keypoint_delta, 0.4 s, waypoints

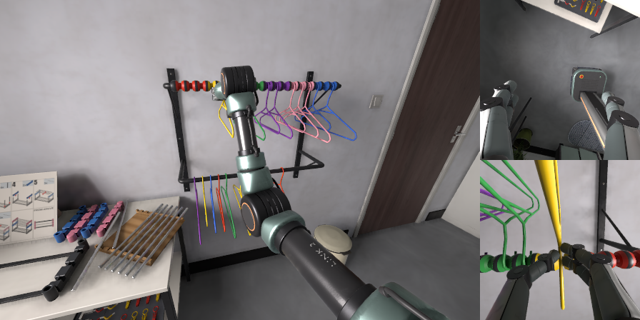R -58 33 689, -22 17 96, -97 1 -23, 1, tips 0 -9 146, 12 9 147, -12 9 147. L -494 290 -36, 1 100 0, 87 0 50, 126, tips 0 75 145, 12 -74 147, -12 -74 147. Base. Head -30 23. Camera 642, 0 39 92, 100 0 0

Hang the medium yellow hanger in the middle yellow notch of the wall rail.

R493500524496504499505504501t500506497i500495499m500495498 L500500500 B500500500
